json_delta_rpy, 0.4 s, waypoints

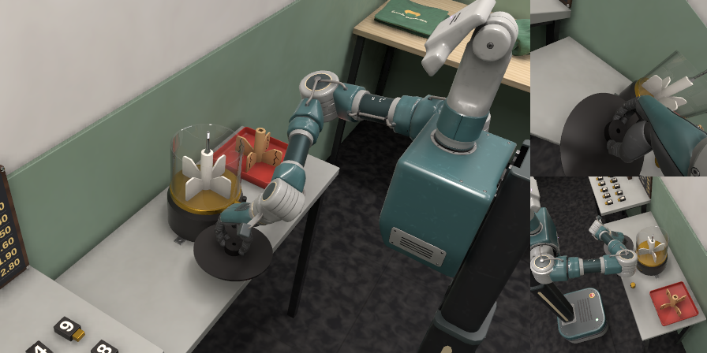R 417 112 110, -1 0 -100, 100 -7 -1, 34, tips 15 22 124, 24 70 125, 6 71 125, -10 40 61, -21 40 55. Base. Camera -39 868 1054, 36 -68 -64, -84 -53 10

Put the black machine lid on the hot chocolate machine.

{"arm": {"position": {"x": 1.2, "y": -0.1, "z": 110.6}, "rotation": {"roll": -0.1, "pitch": 0.1, "yaw": 0.0}, "grip": 0.20, "thumb": {"thumb_x": 2.0, "thumb_y": 27.0, "thumb_z": -8.0}, "index": {"index_x": -2.0, "index_y": -13.0, "index_z": -3.0}, "middle": {"middle_x": -1.0, "middle_y": -14.0, "middle_z": -5.0}, "ring": {"ring_x": -0.5, "ring_y": 0.9, "ring_z": -3.9}, "little": {"little_x": -0.3, "little_y": 1.1, "little_z": -2.7}}, "base": {"forward": 0.2, "left": 0.2, "turn_left": 0.0}}
